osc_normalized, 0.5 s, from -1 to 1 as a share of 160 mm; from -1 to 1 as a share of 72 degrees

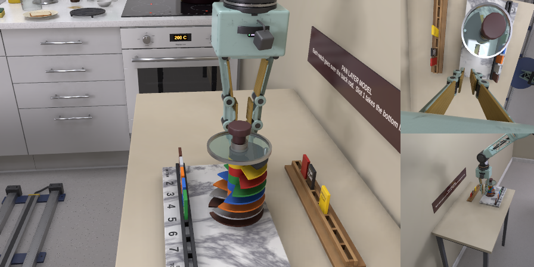R 884 -75 999, -2 -1 -100, -100 -6 2, 20. Base. Camera 779 -788 1377, 3 88 -47, 100 -4 0

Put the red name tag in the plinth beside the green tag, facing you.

[0.707, -0.010, -0.030, 0.000, -0.001, -0.008, 0.77, 0.000, 0.000, 0.000]
